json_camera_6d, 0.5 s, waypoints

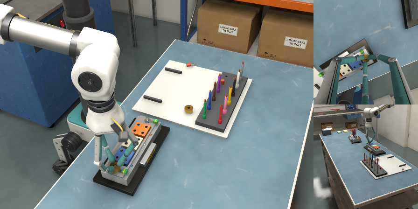R -107 149 854, 5 74 67, -99 10 -4, 14, tips 0 -13 198, 12 7 199, -13 5 198. Base. Camera 754, -5 -74 -67
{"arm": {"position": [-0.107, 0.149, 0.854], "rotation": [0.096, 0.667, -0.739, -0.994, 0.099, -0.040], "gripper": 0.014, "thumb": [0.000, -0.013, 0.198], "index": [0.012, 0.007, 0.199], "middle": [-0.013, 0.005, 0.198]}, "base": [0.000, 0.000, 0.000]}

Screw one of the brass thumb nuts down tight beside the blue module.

{"arm": {"position": [-0.106, 0.155, 0.858], "rotation": [0.127, 0.660, -0.741, -0.991, 0.120, -0.062], "gripper": 0.034, "thumb": [0.000, -0.023, 0.200], "index": [0.019, 0.011, 0.199], "middle": [-0.020, 0.012, 0.200]}, "base": [0.000, 0.000, 0.000]}
